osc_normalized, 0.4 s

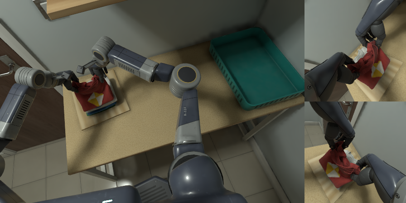R 640 -62 993, -18 6 -98, 90 42 -14, 3, tips 16 38 124, 22 56 125, 5 55 125, -12 49 122, -28 51 110. L 640 54 993, -17 -5 -98, -90 42 13, 2, tips 16 -39 123, 21 -57 126, 4 -57 125, -12 -51 122, -28 -53 109. Base. Camera 72 -141 1687, 45 -11 -88, -40 -91 -9

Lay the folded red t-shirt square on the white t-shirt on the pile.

[0.136, -0.003, -0.114, -0.028, 0.060, 0.013, 1.00, 0.000, 0.000, 0.000, 0.000, 0.000, 0.000, 0.000, 0.000, 0.000, 0.000, 0.000, 0.000, 0.000, 0.000, 0.000, 0.134, -0.005, -0.117, 0.032, 0.068, -0.001, 1.00, 0.000, 0.000, 0.000, 0.000, 0.000, 0.000, 0.000, 0.000, 0.000, 0.000, 0.000, 0.000, 0.000, 0.000, 0.000, 0.000, 0.000, 0.000]
